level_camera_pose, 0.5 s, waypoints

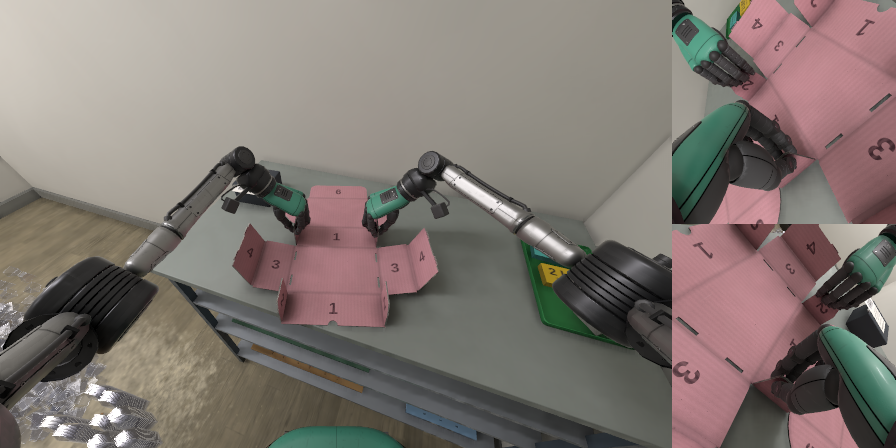R 111 476 454, 1 99 11, -100 2 -8, 0, tips 16 41 124, 22 53 126, 4 52 125, -12 50 122, -27 49 110. L -112 473 461, 0 99 11, -99 -2 14, 0, tips 16 -41 123, 22 -54 125, 4 -52 125, -12 -50 122, -28 -51 110. Base. Head 0 40. Camera 533, 0 70 71, 100 0 0
R528619363501599511400502492000t500500500i500500500m500500500r500500500l500500500 L472618365500599511401498514000t500500500i500500500m500500500r500500500l500500500 B500500500 E500500

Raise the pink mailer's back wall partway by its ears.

R528620358502590544400506493000t505536480i497478489m500490495r501492496 L472619360502589545401496513000t505465480i498521490m500511494r501506497 E501500
